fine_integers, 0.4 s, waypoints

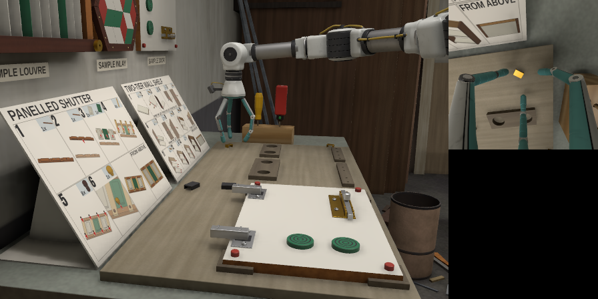R 420 -784 51, 0 0 -100, -92 -38 0, 76, tips 0 -44 199, 38 22 199, -38 22 200. Base. Camera 956 596 360, -33 -91 -23, -94 34 1
41972,-78394,5059,26092,-17489,-62,7559,0,-4431,19936,3832,2217,19928,-3799,2220,19961,0,0,0

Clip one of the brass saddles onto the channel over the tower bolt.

41988,-78256,5156,26093,-17492,-64,7041,0,-4031,19936,3432,2017,19928,-3499,2020,19961,5,-3,0
